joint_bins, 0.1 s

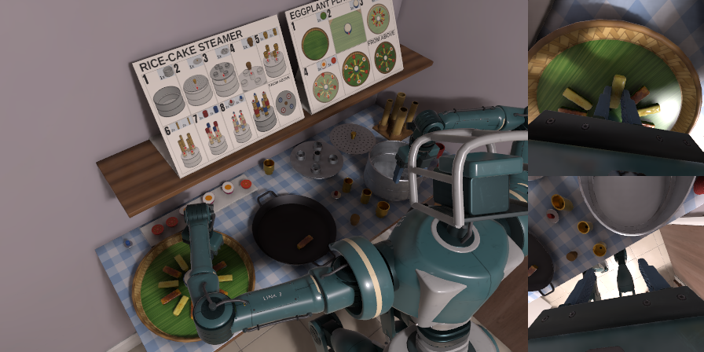R joints 117 47 -96 125 114 -92 -100, 335 -154 187, 0 0 -100, -4 -100 0, 76. L joints 77 89 -82 100 -91 84 -34, 374 502 40, 0 0 -100, -70 -71 0, 18. Torso joints 264. Base. Camera -276 567 1090, 63 -24 -74, -36 -93 0

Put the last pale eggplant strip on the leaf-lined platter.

128 128 128 128 128 128 128 176 126 128 127 128 128 126 128 37 128 128 128 128
